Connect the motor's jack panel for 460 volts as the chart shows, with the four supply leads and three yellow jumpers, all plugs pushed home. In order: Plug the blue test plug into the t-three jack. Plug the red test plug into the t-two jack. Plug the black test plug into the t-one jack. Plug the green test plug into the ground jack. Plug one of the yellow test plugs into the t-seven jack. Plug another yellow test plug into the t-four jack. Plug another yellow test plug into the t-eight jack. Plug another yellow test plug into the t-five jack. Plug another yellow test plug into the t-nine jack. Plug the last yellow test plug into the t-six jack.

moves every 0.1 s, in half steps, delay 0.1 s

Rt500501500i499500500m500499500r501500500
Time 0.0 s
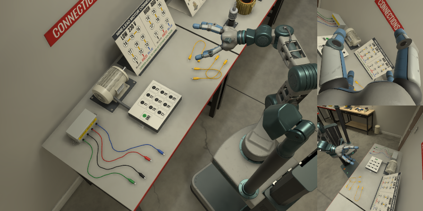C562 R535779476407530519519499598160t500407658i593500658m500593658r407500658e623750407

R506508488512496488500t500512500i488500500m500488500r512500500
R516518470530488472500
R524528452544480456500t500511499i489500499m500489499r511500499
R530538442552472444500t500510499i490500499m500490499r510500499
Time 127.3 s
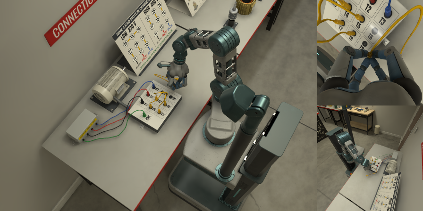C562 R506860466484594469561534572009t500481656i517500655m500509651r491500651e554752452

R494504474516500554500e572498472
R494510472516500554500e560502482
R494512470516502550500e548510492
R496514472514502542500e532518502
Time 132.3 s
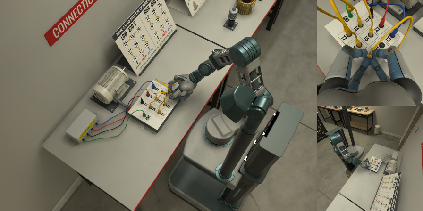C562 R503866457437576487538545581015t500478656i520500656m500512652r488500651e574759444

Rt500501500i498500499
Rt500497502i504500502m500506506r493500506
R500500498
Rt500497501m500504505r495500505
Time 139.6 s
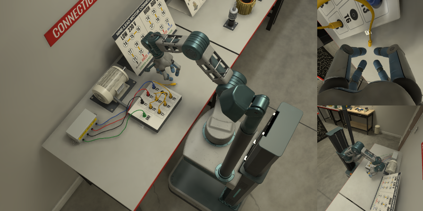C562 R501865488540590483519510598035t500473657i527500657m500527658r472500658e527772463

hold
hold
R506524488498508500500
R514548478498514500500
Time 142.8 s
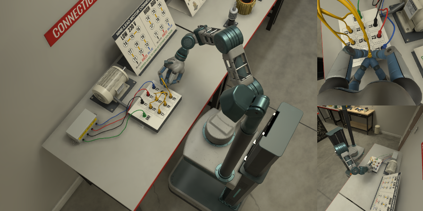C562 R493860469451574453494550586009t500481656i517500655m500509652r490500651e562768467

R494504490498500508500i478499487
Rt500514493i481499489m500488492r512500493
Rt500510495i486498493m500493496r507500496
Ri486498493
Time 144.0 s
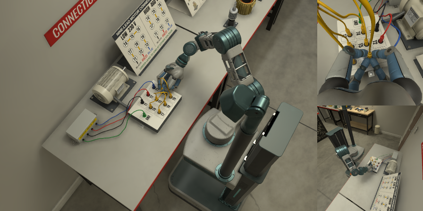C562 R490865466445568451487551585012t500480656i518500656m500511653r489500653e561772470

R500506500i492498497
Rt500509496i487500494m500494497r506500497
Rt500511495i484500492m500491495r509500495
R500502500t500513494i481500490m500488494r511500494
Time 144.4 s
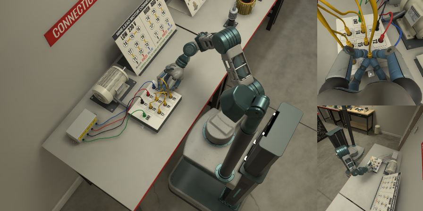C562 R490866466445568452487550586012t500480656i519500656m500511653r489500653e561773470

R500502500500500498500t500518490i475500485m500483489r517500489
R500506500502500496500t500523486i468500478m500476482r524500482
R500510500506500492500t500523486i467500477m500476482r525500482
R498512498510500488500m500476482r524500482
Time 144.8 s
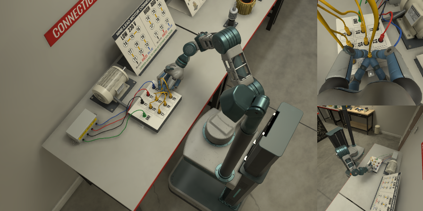C562 R490866466445569452487550586009t500481656i517500655m500509652r491500652e561772470

R498512498514500484500
R500516500514500484500
R502518500512500486500
R502518500
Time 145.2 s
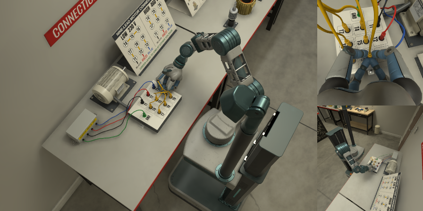C562 R490868466452577458491543590008t500481655i517500655m500508652r491500652e559769465

hold
hold
R502508502
R502502502t500522487i468500478m500477483r523500483
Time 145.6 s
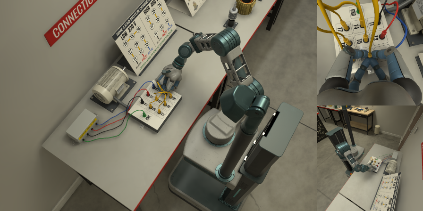C562 R490868466453579460492541591008t500481655i517500655m500508652r491500652e559768464

Rt500516492i476500486m500485490r515500490
R502502500t500504498i493500496m500502500r499500500
Rt500495502i506500502m500515505r486500505
Rt500494502i508500503m500515506r485500506
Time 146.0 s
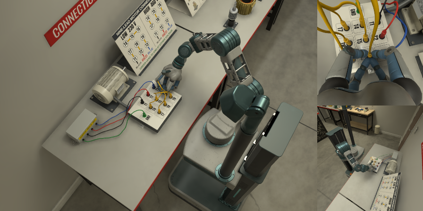C562 R490868466454579460492541591011t500480656i518500655m500510652r489500652e559768464

Rt500495502i507500503
Rt500493501i508500502m500515505r484500505
R502496502t500496500i504500500m500517505r482500505
R508486508500500498500m500520504r480500505
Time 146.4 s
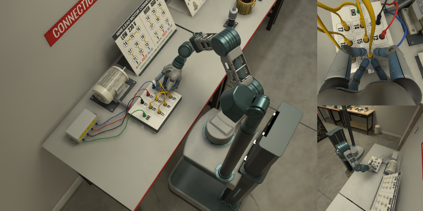C562 R490868466454580460492541591023t500474658i526500658m500516654r484500654e559767464

R528478524502498498500m500518504r481500504
R546470542504496500500t500497500i503500500m500516503r482500503
R556454550508492500500m500504500r492500501
R556442550514486498500t500494500i507500500m500501499r499500499
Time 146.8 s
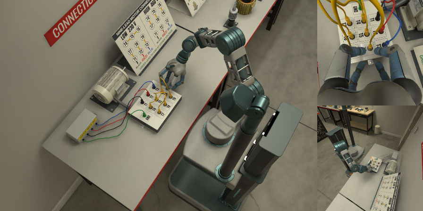C562 R497862472455581461491539592048t500470658i529500658m500538659r462500659e563765463

R552434546518480496500t500495500m500497499r503500499e538482478
R544428540522476496500t500494500i507500500m500501499r501500499
R536430532522474494500t500494500i506500500m500503499r498500499
R524438524520476494500
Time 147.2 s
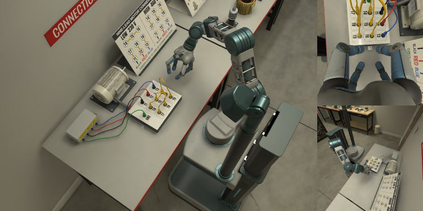C562 R508848482462587467478526594054t500464658i536500658m500537658r462500658e572761459

R512462514514484496500m500502500
hold
R500498500
hold
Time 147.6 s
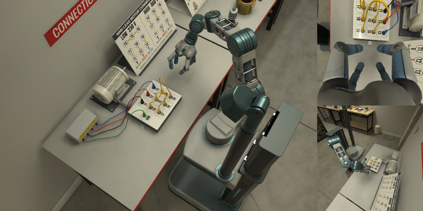C562 R511841484467590471470519593060t500460658i539500658m500539657r460500657e573758455

hold
hold
R500500500
hold
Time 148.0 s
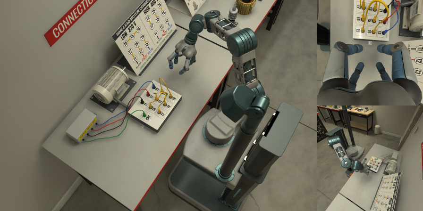C562 R511841484467590471470519593060t500460658i539500658m500540658r460500657e573758455

hold
hold
hold
hold
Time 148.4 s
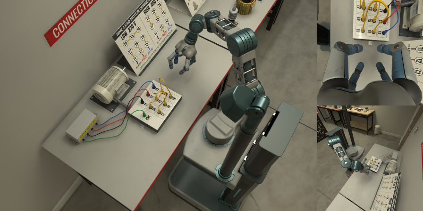C562 R511841484467590471470519593060t500460658i539500658m500540658r460500657e573758455

done
